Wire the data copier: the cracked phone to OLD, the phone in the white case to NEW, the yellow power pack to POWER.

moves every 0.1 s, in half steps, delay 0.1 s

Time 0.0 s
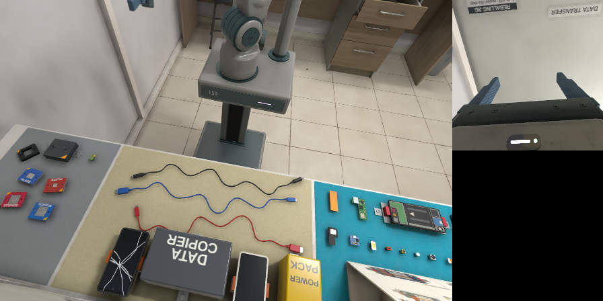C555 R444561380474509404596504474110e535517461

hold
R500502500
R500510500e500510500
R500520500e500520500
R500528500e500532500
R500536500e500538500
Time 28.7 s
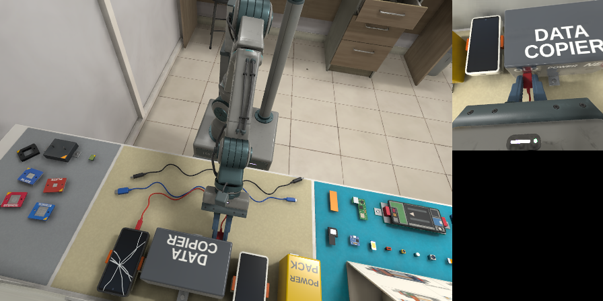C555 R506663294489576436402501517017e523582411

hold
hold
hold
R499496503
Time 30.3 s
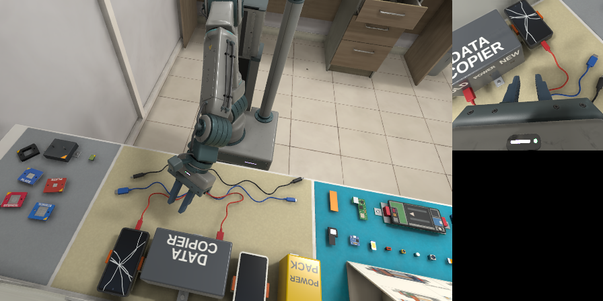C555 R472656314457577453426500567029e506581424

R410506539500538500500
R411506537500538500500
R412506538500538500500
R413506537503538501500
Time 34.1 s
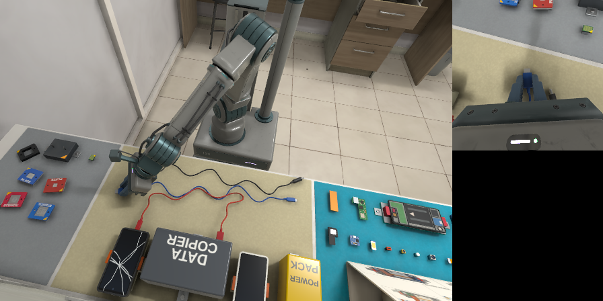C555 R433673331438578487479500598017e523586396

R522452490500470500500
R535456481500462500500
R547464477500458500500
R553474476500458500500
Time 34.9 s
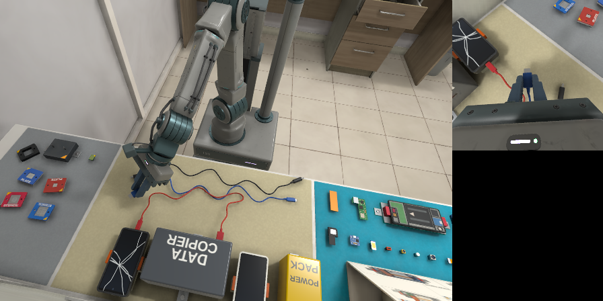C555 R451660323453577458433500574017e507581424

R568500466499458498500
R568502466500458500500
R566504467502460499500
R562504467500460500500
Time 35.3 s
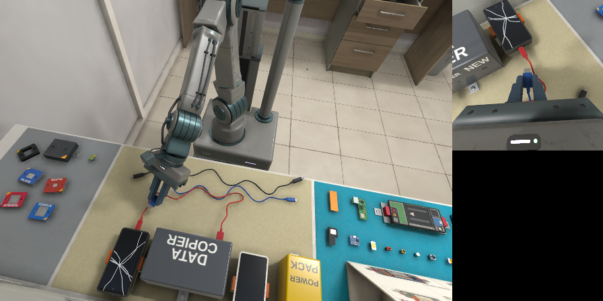C555 R464660316467577446414499552017e502581427

R557506463499458498500
R550508462499458498500
R535508463499466498500
R521508468500476500500
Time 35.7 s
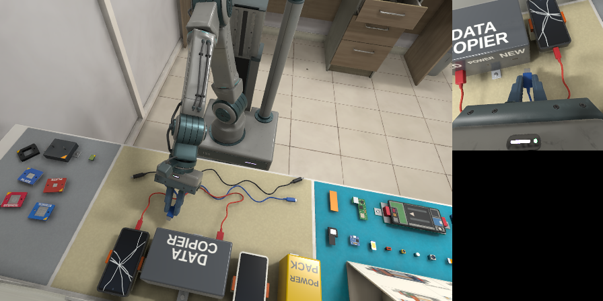C555 R475662309484578439403500525017e493583424

R509506479500488500500
hold
hold
hold
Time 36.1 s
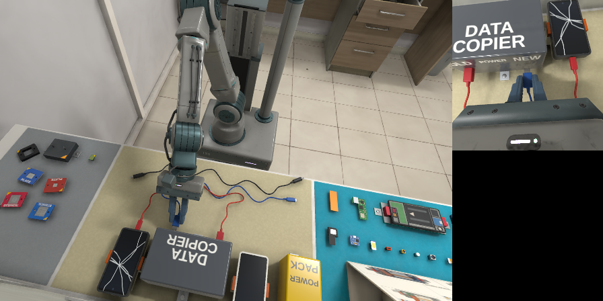C555 R477663305489578438402500518017e490584422

R497500495
R494502489498500501500
R495502487
R496500488
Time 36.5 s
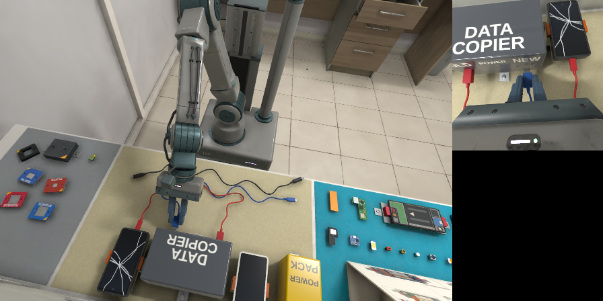C555 R476664304489577438402500518017e489584421

R496498488
R496498488
R498498488
R499498485497500499500
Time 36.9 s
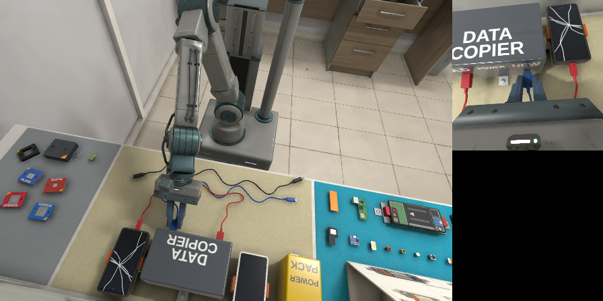C555 R476664302489578438402500518017e488585419

R496498480494500501500
R495498473492500502500
R494498467489500501500
R494496467489500501500
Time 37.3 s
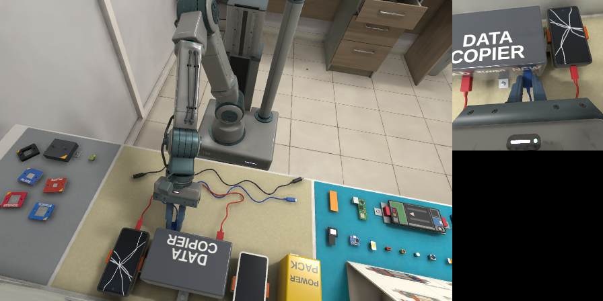C555 R476664300488577437402500518017e488585417

R493496465
hold
hold
R497498486494502501500
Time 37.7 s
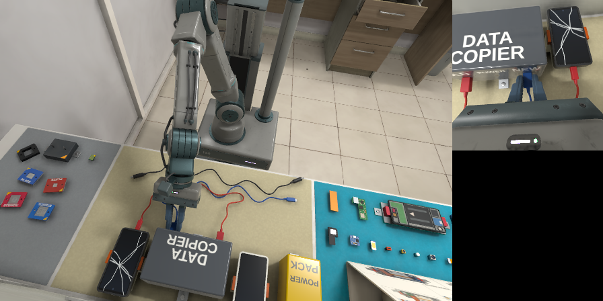C555 R476664300489578438402500518017e487585417

R499498503497502499500
R501500506498502501500
hold
R502498504500500500500
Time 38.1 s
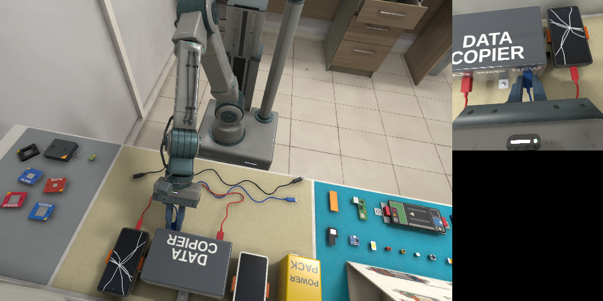C555 R476664300488577437402500518017e489584418

hold
hold
R501498502 B500500500
hold
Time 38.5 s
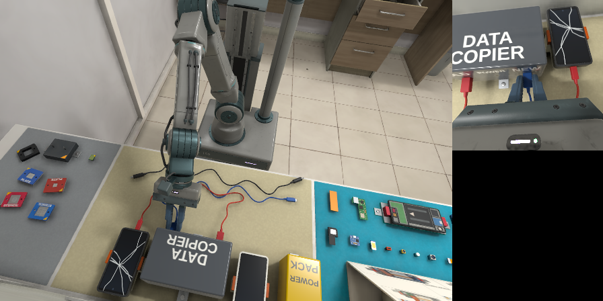C555 R476664300489577437402500518017e489585418

hold
hold
hold
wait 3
R500500500500500500510
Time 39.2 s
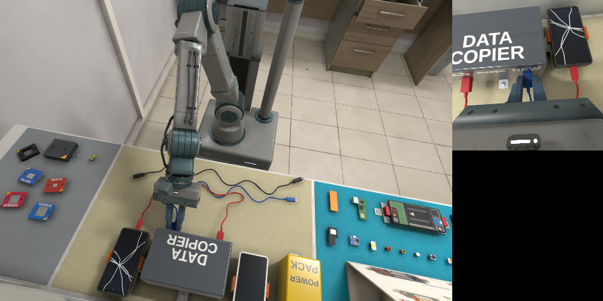C555 R476664300489577438402500518017e488585418

R500500500500500500508
hold
R504490507500498500500
R511474517500494500500
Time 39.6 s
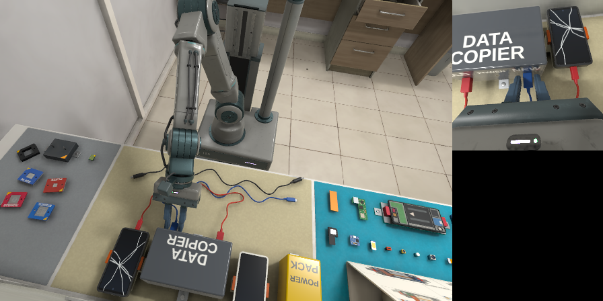C555 R476663300489577437402500517025e488585418

R528466526502482499500
R547470529502470499500
R560476527500462500500
R568484525500460500500
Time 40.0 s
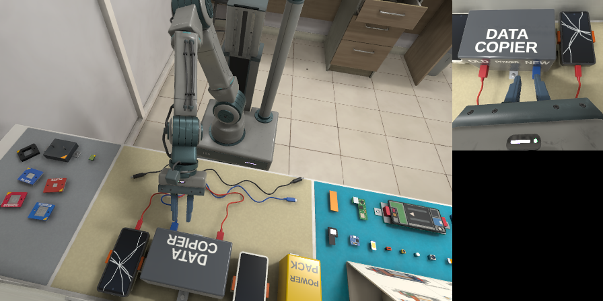C555 R484657306500577437400500500025e481587427

R570490524500460500500
R571494523502458499500
R571496523502458499500
R573498522502460499500
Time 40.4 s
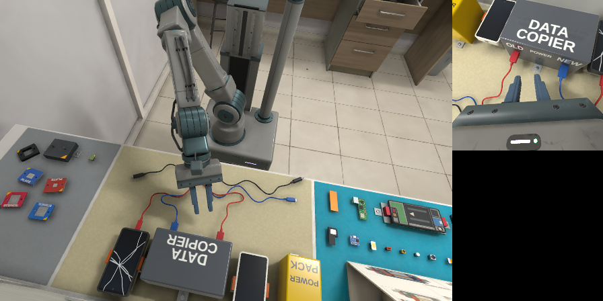C555 R498655310518578440404500471025e468593429

R573498522500460500500
R576498523500460500500
R575500521500460500500
R577500520500460500500
